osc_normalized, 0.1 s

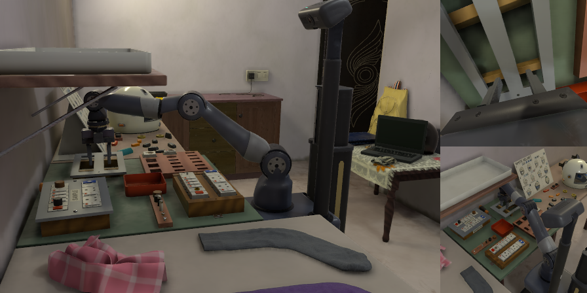R 683 -145 42, -1 1 -100, -100 -3 1, 54. Base. Camera 614 1330 462, -24 -94 -25, -97 25 1

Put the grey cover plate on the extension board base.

[0.000, 0.000, 0.000, 0.000, 0.000, 0.000, 0.03, 0.000, 0.000, 0.000]
